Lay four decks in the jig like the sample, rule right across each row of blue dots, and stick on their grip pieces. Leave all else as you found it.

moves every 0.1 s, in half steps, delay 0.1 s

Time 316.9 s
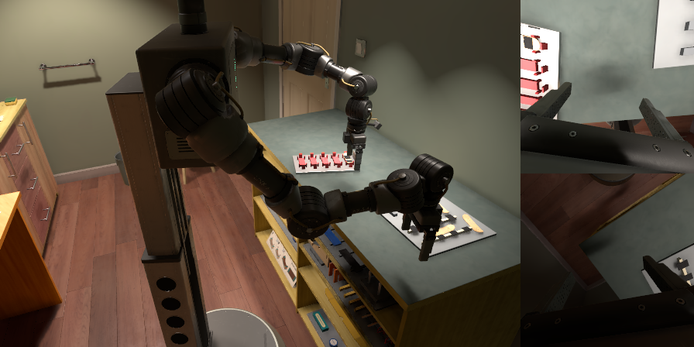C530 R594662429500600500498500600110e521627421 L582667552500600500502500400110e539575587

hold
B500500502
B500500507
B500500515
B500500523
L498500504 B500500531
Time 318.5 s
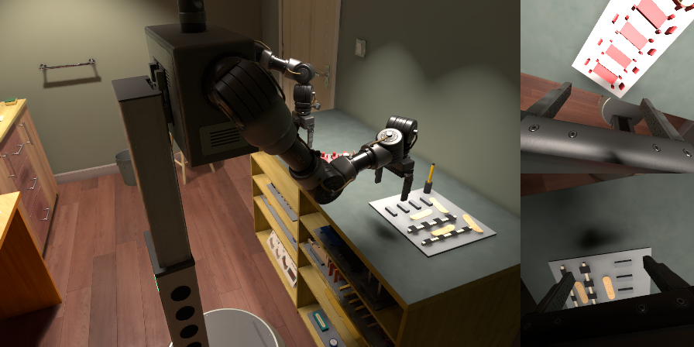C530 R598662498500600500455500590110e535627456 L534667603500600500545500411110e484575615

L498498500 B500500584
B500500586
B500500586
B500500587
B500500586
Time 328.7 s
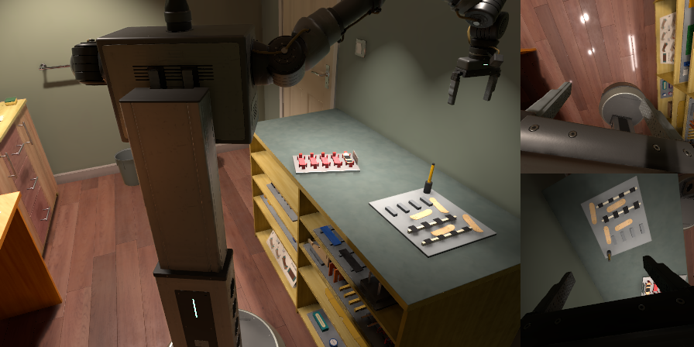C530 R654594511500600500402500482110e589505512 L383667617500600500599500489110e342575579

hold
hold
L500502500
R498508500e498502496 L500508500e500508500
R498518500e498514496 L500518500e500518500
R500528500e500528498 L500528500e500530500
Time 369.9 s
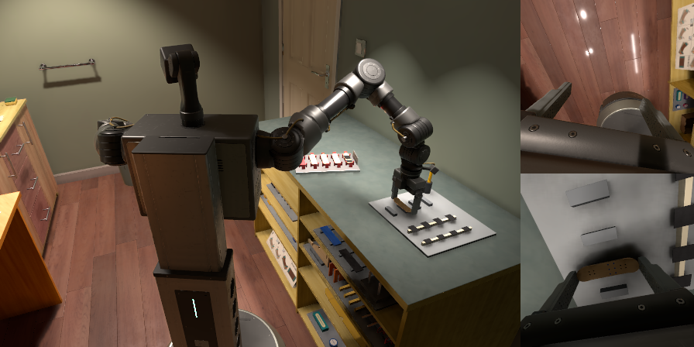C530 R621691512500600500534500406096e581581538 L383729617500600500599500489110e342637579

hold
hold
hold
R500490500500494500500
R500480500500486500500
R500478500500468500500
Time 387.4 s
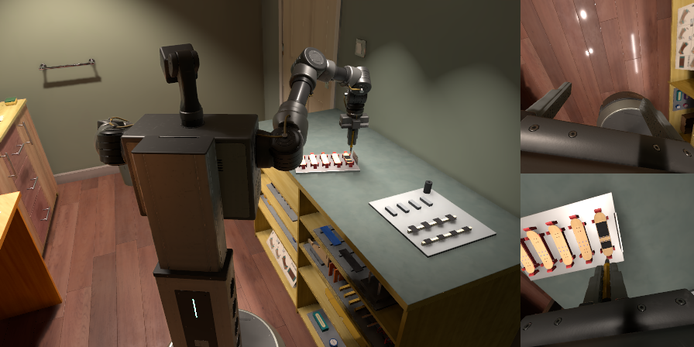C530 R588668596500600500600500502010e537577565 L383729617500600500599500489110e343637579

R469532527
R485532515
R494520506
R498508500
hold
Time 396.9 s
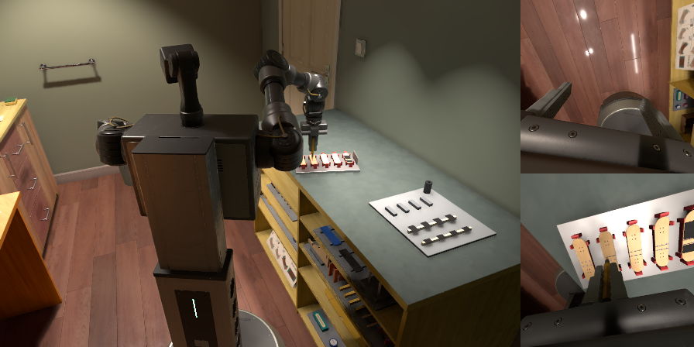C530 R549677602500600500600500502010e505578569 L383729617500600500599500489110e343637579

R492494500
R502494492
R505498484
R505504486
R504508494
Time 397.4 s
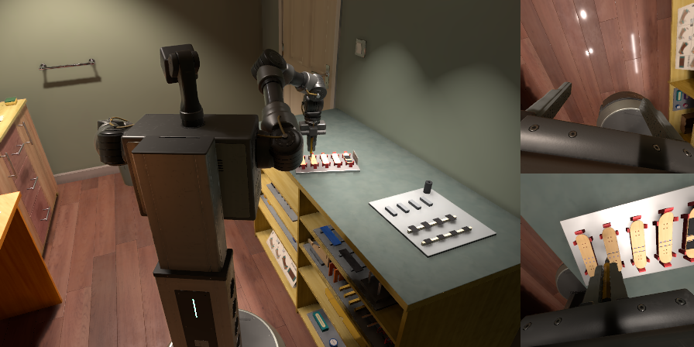C530 R548677600500600500600500502010e503577568 L383729617500600500599500489110e342637579

R508508498
R514504499
R522504501
R526504501
R528504501
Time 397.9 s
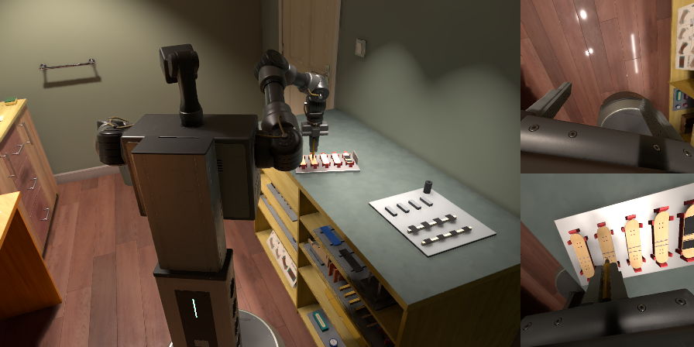C530 R551677599499600500600501502010e506578569 L383729617500600500599500489110e342637579

R526502501
R518498501
R506494502
R488490503
R472488503
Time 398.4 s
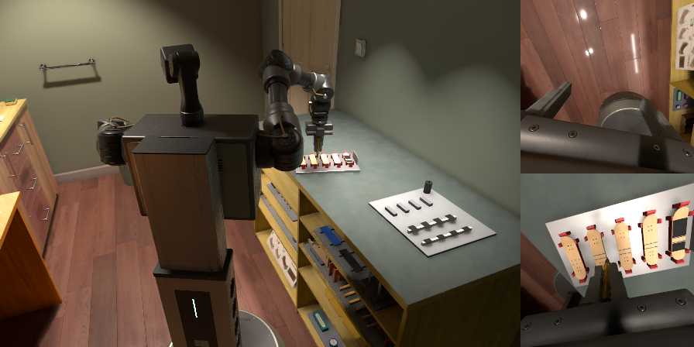C530 R555677600499600500600501502010e509578569 L383729617500600500599500489110e342637579

R452490504
R438494507e452488490
R444498506e458490490
R462502504
R482502501
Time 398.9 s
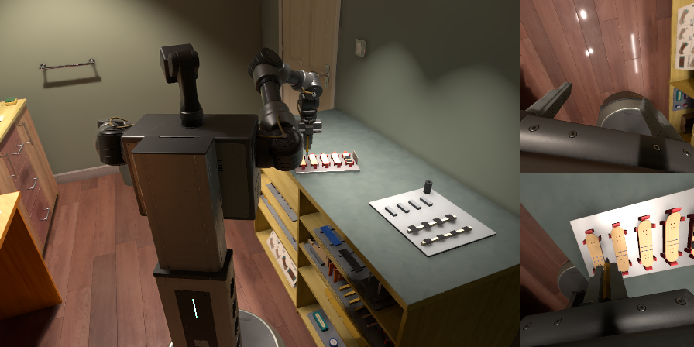C530 R542675601500600500600500502010e499576567 L383729617500600500599500489110e343638579

hold
R500500500
hold
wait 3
R500504500
R500508502
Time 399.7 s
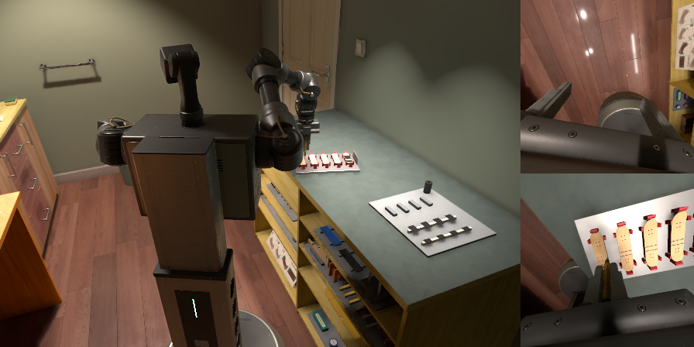C530 R541676601500600500600500502010e498576567 L383729617500600500599500489110e342637579

R500512502
R498510500
R492508498
R484504497
R478504497
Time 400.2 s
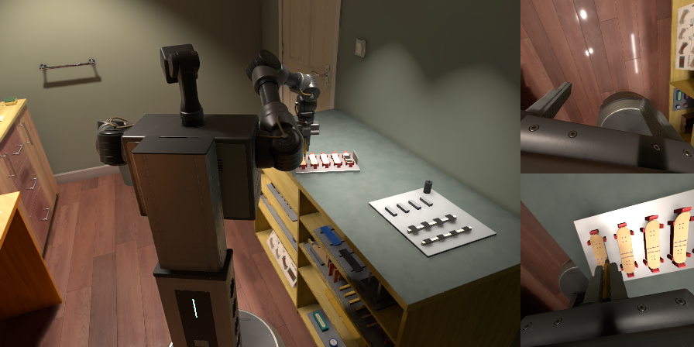C530 R541677601500600500600500502010e498577568 L383729617500600500599500489110e342637579

R476504499
R474504501
R474502499
R484498499
R494496498
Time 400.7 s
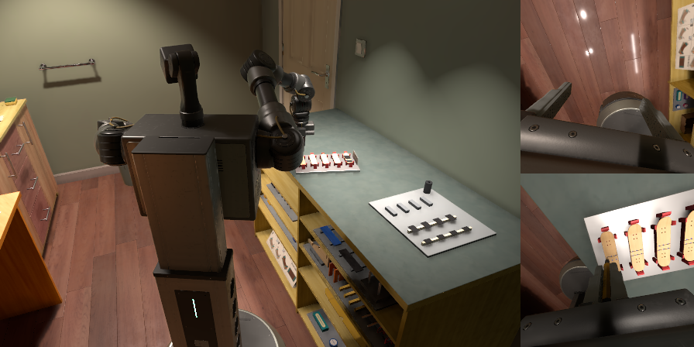C530 R535677601500600500600500502010e493577566 L383729617500600500599500489110e343637579

R502494494
R505496486
R505502486
R502508492
R506508498
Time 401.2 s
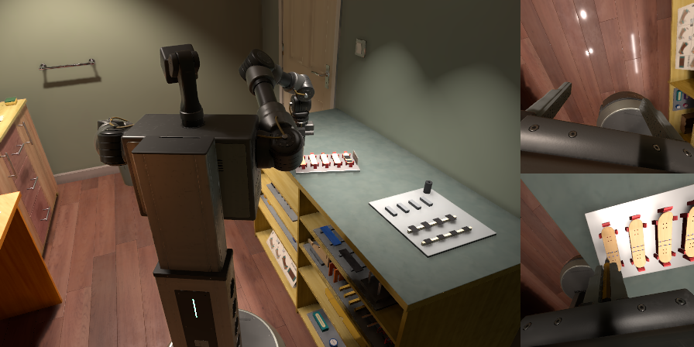C530 R535677599500600500600500502010e492576566 L383729617500600500599500489110e342637579

R514504501
R522504501
R526504501
R528504501
R526502501
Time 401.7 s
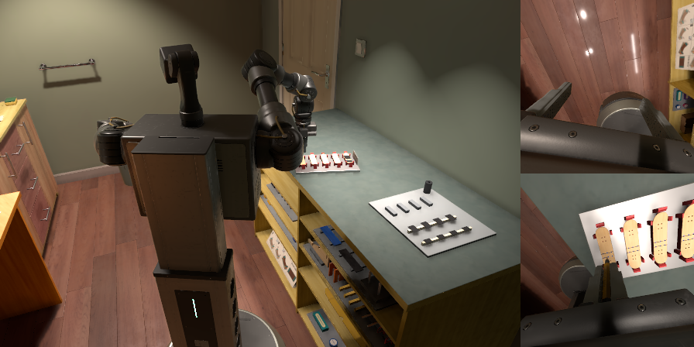C530 R538677599499600500600501502010e495577567 L383729617500600500599500489110e342637579

R518498501
R508494500
R502482500
R500476500
R500480500
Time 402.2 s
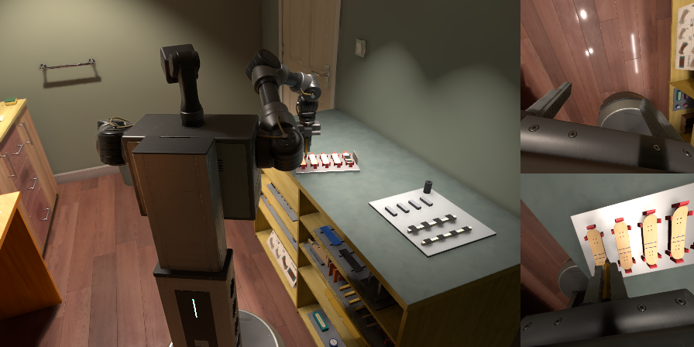C530 R542675599500600500600500502010e497575567 L383729617500600500599500489110e342637579

hold
hold
hold
hold
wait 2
R504486498
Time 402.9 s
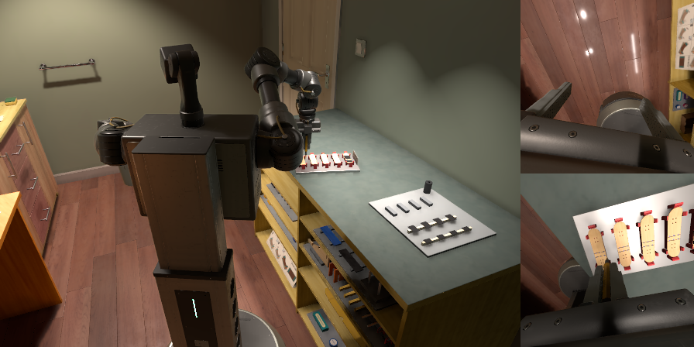C530 R542674599500600500600500502010e497575566 L383729617500600500599500489110e342637579

R512470493e508476490
R529462485e517470487
R549464474e528474491
R572474461e542480496
R590482452500500500500e558484497
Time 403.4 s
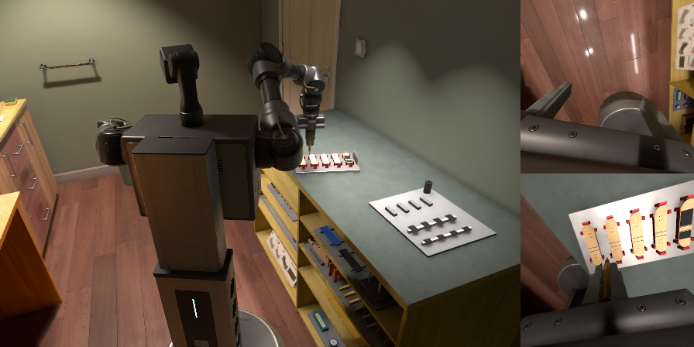C530 R547667596500600500600500502010e501570564 L383729617500600500599500489110e342638579

R604490443e572490499
R613494439e582496498
R615498437e590500498
R615500437e594502494
R615498437e598504488
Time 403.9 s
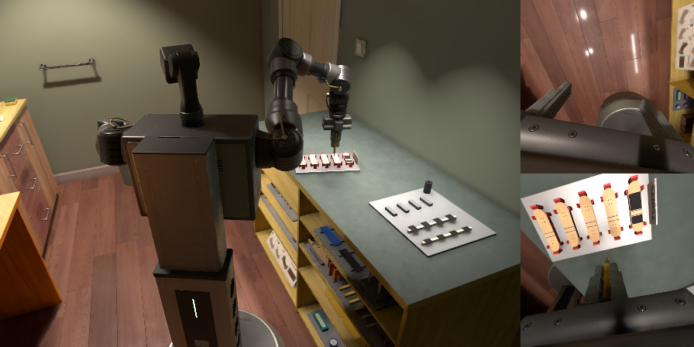C530 R573664582500600500600500502010e519568564 L383729617500600500599500489110e342637579

R615498439e599506482
R615498439e599508476
R615498437e601510470
R615500437e602512461
R615500437
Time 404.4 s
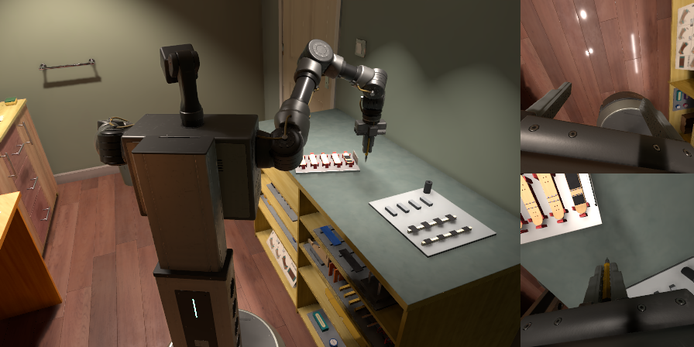C530 R602664566500600500600500502010e545569558 L383729617500600500599500489110e342637579

R613498439
R613498437
R615498439
R615500437
R610504441
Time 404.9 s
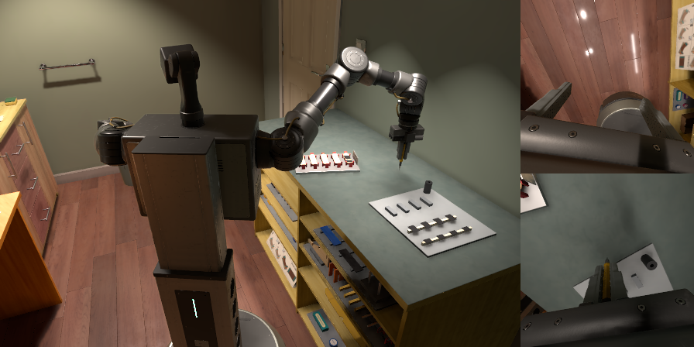C530 R631664550500600500600500502010e571574544 L383729617500600500599500489110e342637579

R598510448
R570516461
R543518476
R518512491
hold
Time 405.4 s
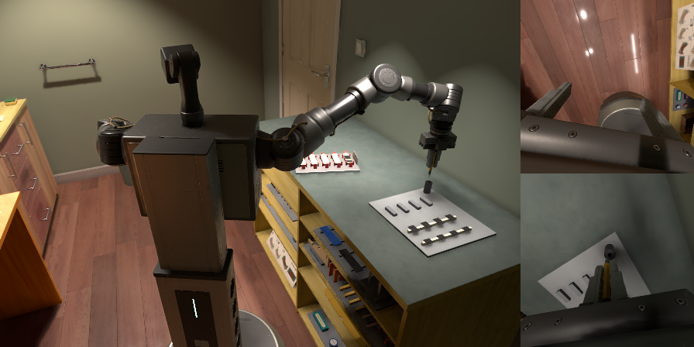C530 R653667538499600500600501502010e590583526 L383729617500600500599500489110e342638579

hold
hold
hold
hold
hold
R500512500
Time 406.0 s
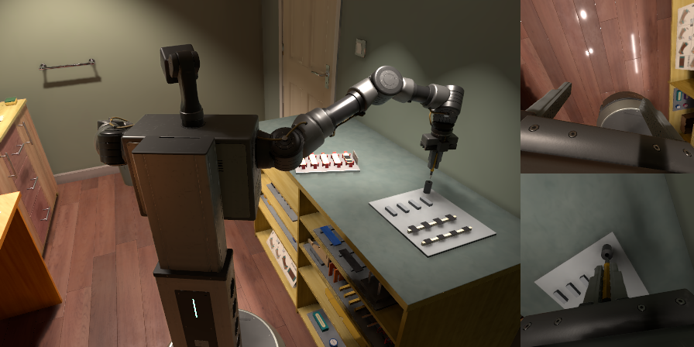C530 R653667538500600500600500502010e591583525 L383729617500600500599500489110e342638579

R500526500
R500538500
R500540500
R500536500
R500528500
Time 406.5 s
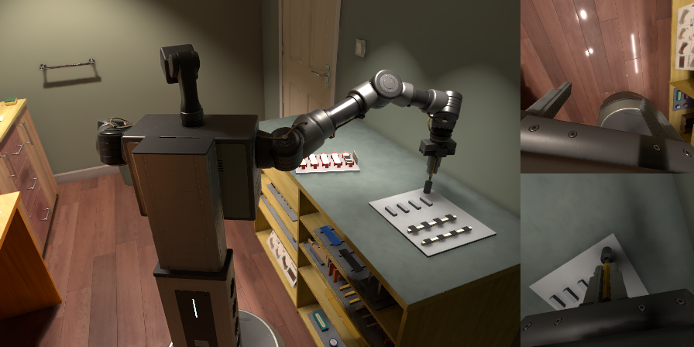C530 R653675538500600500600500502010e592589527 L383729617500600500599500489110e342637579

R498524500
R500532500
R500534500
R500534500500500506526
hold
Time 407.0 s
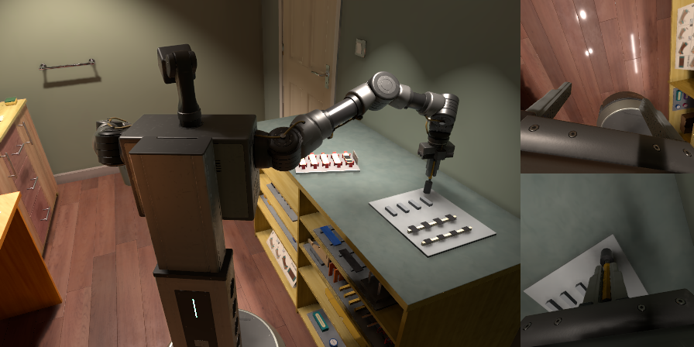C530 R653676538502600500600498502010e591590528 L382729616500600500599500489110e343637579

hold
hold
hold
hold
hold
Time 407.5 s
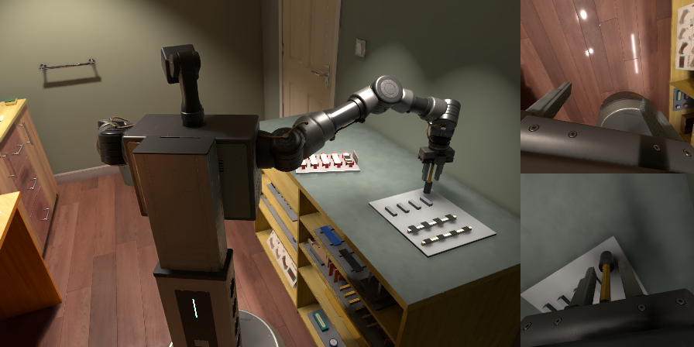C530 R653680538500600500600500502036e592592527 L383729617500600500599500489110e342637579

hold
hold
hold
hold
hold
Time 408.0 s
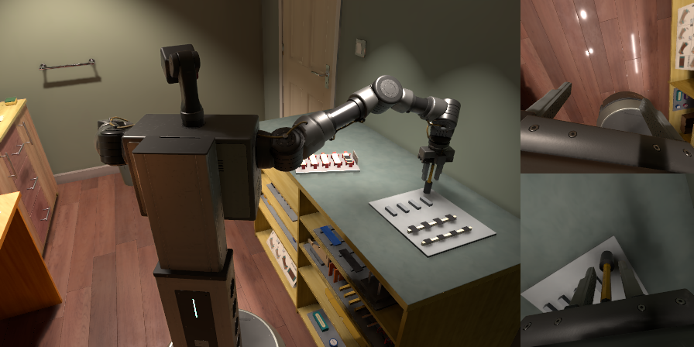C530 R653680538500600500600500502036e592591527 L383729617500600500599500489110e342637579

R500500500
hold
hold
R498498500
hold
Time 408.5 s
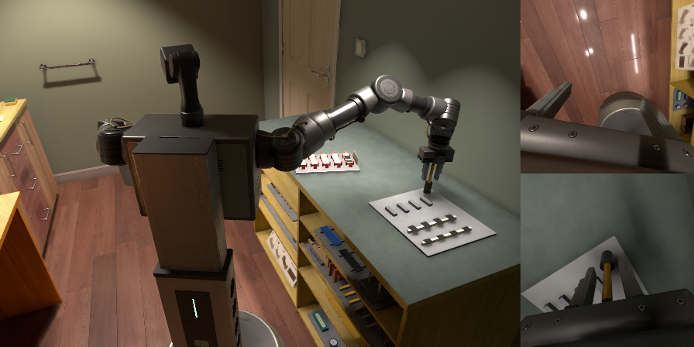C530 R653680538500600500600500502036e592591527 L383729617500600500599500489110e342637579

hold
hold
R500500500500500500471
hold
hold
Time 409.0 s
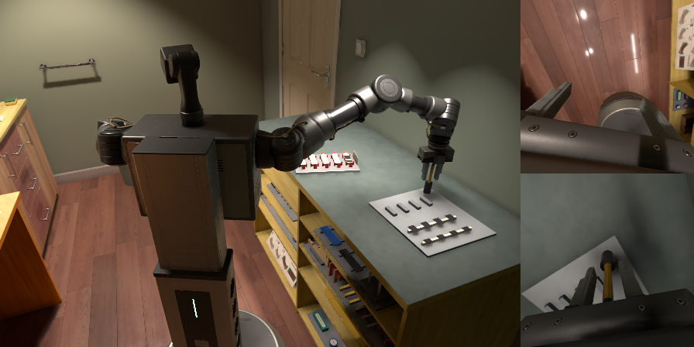C530 R653680538500600500600500502036e592591528 L383729617500600500599500489110e342637579

hold
hold
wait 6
R502502500
hold
hold
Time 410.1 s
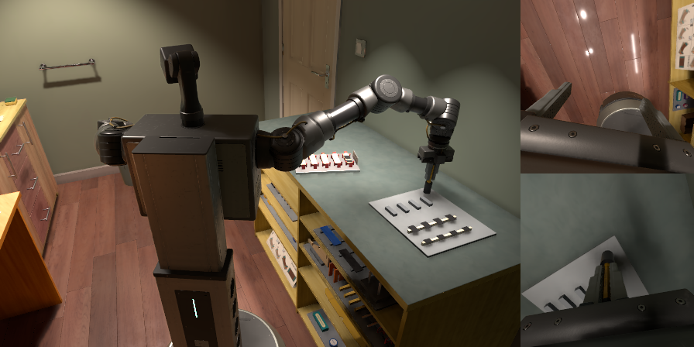C530 R653680538500600500600500502010e592591527 L383729617500600500599500489110e342637579

R500498498
R500484498
R500464500
R498442500
R496432500
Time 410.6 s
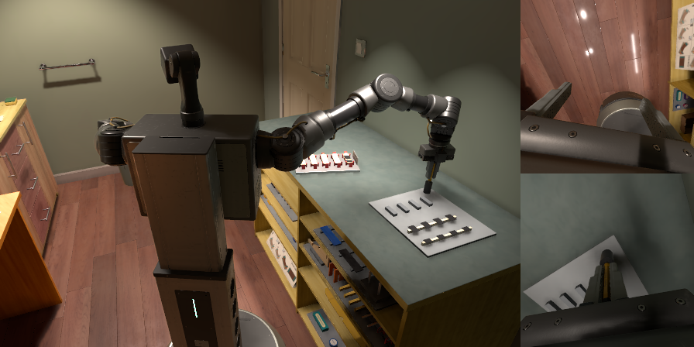C530 R653677538500600500600500502010e592589527 L383729617500600500599500489110e342638579

R490444506
R479466519
R456484538
R433492559e439468567
R415496576e425468575
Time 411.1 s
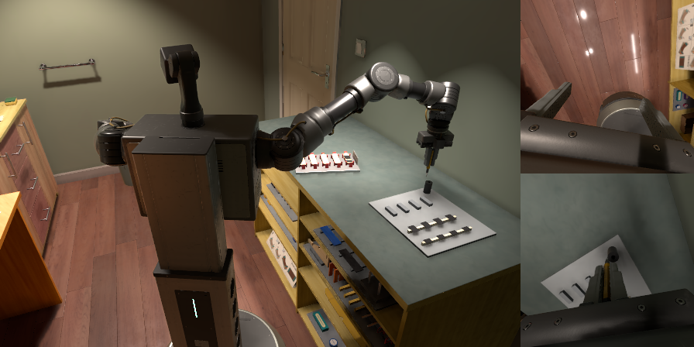C530 R649665542500600500600500502010e587581530 L383729617500600500599500489110e342638579

R406500582
R402502582
R404502582
R404502582500500500500
R404504582
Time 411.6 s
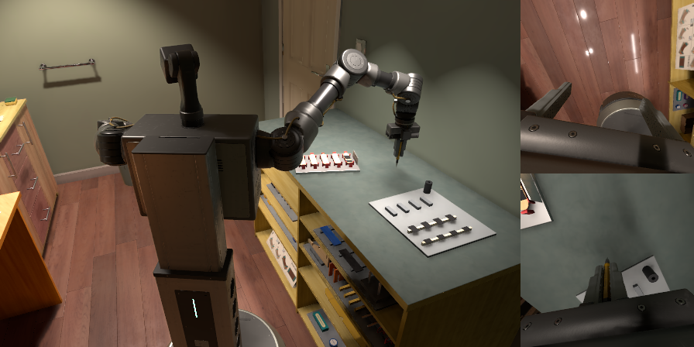C530 R623665564500600500600500502010e562574552 L383729617500600500599500489110e342637579

R402502584
R406502582
R406502582e429492529
R406506582e435494525
R409508578
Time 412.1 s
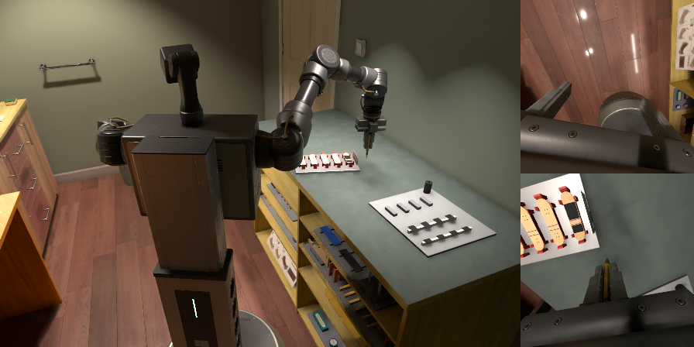C530 R601666584500600500600500502010e546573560 L383729617500600500599500489110e342637579

R417514570
R432524557
R450532544
R469534529
R485532515
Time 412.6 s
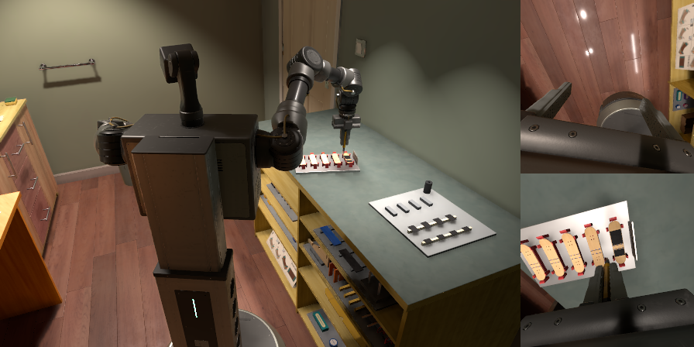C530 R582671600500600500600500502010e534576566 L383729617500600500599500489110e343637579

R494520504
R498508500
hold
hold
hold
hold
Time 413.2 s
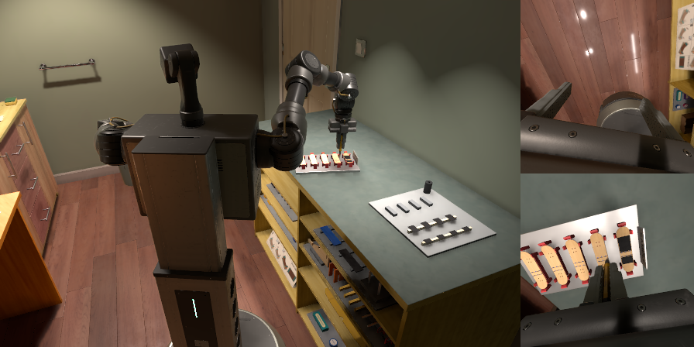C530 R580676602500600500600500502010e533579567 L383729617500600500599500489110e343637579

hold
R500504502
R500508504
R500512502e498516506
R498510500e492518508
R492506498
R484506499
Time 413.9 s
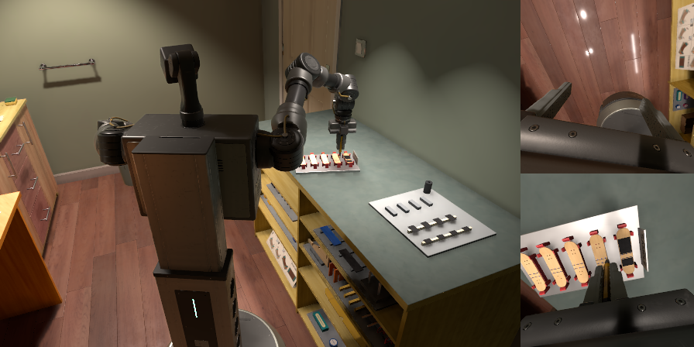C530 R580677603500600500600500502010e532582568 L383729617500600500599500489110e342637579

R478506499
R476506499
R474506499
R476504499
R482500499
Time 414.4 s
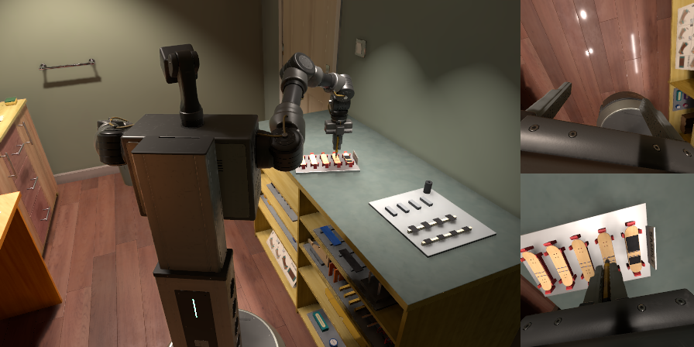C530 R576677602501600501600499502010e528581569 L383729617500600500599500489110e343637579

R492494500
R498484500
R500476500
R500480498
hold
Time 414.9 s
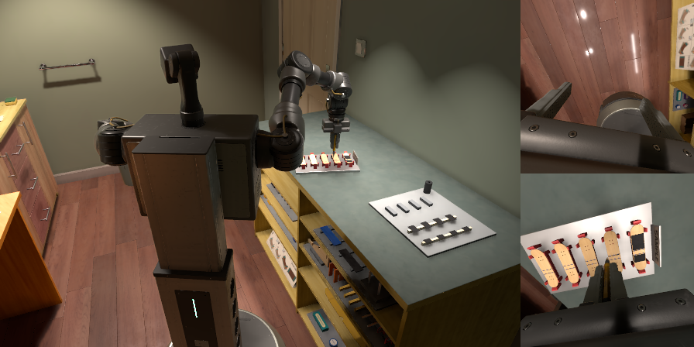C530 R573674603500600500600500502010e526578568 L383729617500600500599500489110e342637579

R500500500
hold
hold
hold
hold
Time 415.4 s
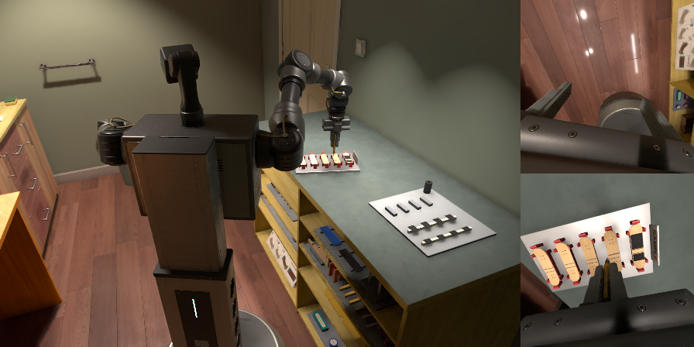C530 R573674603500600500600500502010e526578568 L383729617500600500599500489110e342637579

R504484496
R512470491
R527462479
R544464464
R568472447
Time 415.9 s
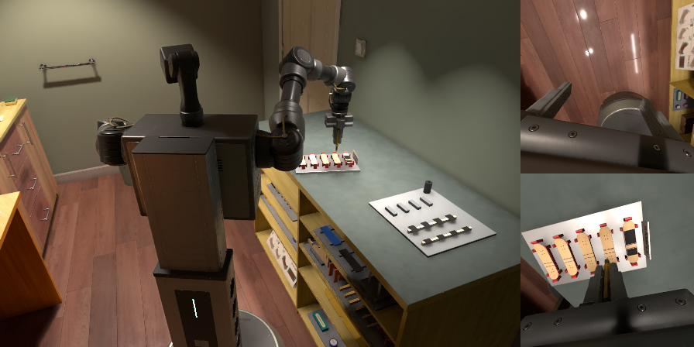C530 R577668600500600500600500502010e527575567 L383729617500600500599500489110e342637579

R583482434
R595490424
R601496419
R604498415
R604498415e587502464
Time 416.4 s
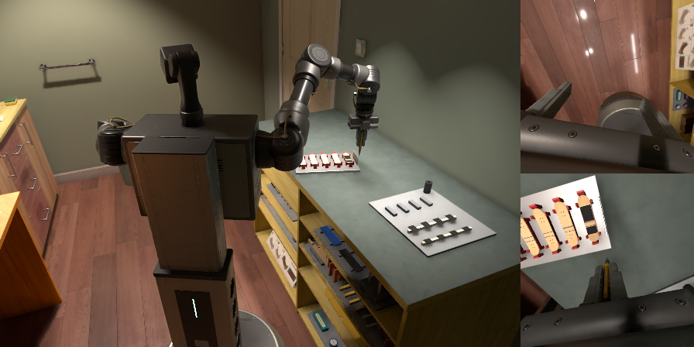C530 R602664580500600500600500502010e545573560 L383729617500600500599500489110e342637579

R604498415e588502458
R604498417e588506452
R602498417
R604498417
R604498417
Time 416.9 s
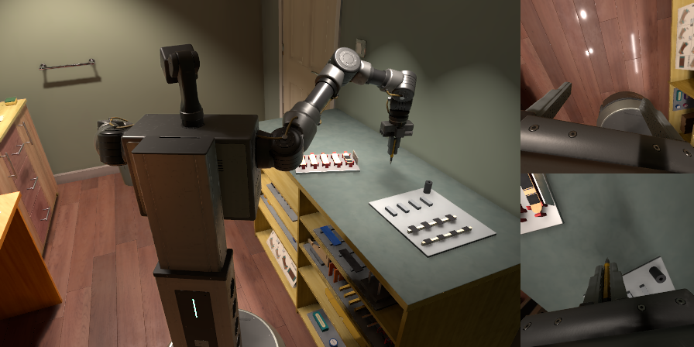C530 R625664561500600500600500502010e564574551 L383729617500600500599500489110e342638579

R602500417
R599504420
R589510430
R564516449
R539518468
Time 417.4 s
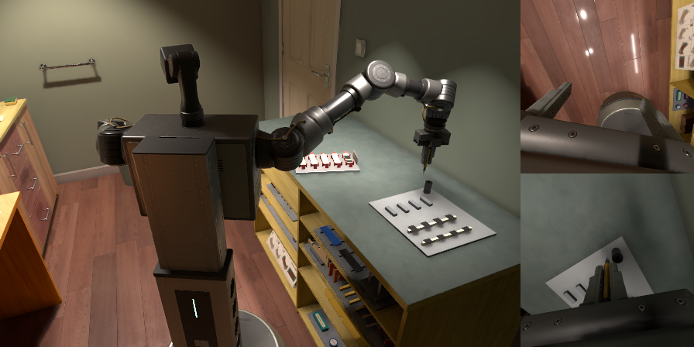C530 R650665541500600500600500502010e586581531 L383729617500600500599500489110e342637579

R517512487
hold
hold
hold
hold
